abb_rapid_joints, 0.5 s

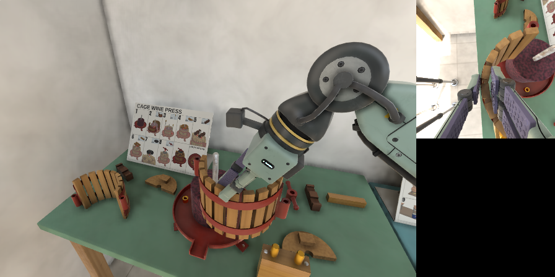R joints 73 101 -44 125 -42 89 -16, 510 69 350, 5 49 -87, 100 -9 0, 16. Torso joints 611. Base. Camera 242 27 615, 82 26 -51, 30 -95 0
MoveAbsJ [72.7,101.5,-44.1,124.6,-41.9,89.3,-15.7], vmax, fine, tool0;
g_MoveTo 16.1;
Set_torso [611.4];
Set_base [0.0,0.0,0.0];

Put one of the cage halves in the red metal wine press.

MoveAbsJ [65.1,103.1,-49.5,131.0,-44.6,79.8,-13.3], vmax, fine, tool0;
g_MoveTo 0.0;
